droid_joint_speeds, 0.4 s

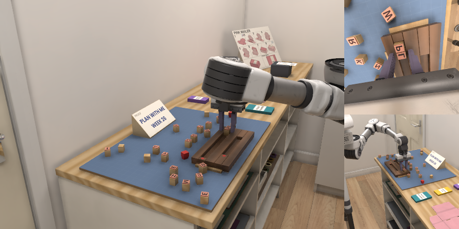R joints -50 106 89 130 77 81 12, 589 -105 50, -1 0 -100, -100 3 1, 31. Torso joints 584. Base. Camera 286 883 498, 44 -82 -36, -89 -46 -2

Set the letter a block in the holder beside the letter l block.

[-0.17, -0.02, -0.16, -0.08, -0.09, 0.14, 0.60, 0.72, 0.000, 0.000, 0.000, 0.000]
